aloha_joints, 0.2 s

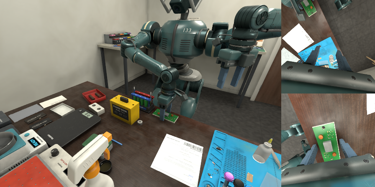R joints 83 -7 -102 72 -94 77 -10, 423 109 13, 0 0 -100, 100 1 0, 68. L joints 133 65 -122 110 -71 91 -91, 403 323 232, 0 0 -100, -76 65 0, 50. Torso joints 309. Base. Camera 950 316 436, -72 -49 -48, -57 82 0
[2.326, 1.141, -2.137, 1.927, -1.246, 1.596, -1.580, 0.46, 1.442, -0.115, -1.787, 1.262, -1.634, 1.343, -0.181, 0.62, 0.309, 0.000, 0.000, 0.000]

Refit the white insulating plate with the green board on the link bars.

[2.326, 1.141, -2.137, 1.927, -1.246, 1.596, -1.580, 0.46, 1.442, -0.115, -1.787, 1.261, -1.634, 1.343, -0.181, 0.42, 0.309, 0.000, 0.000, 0.000]
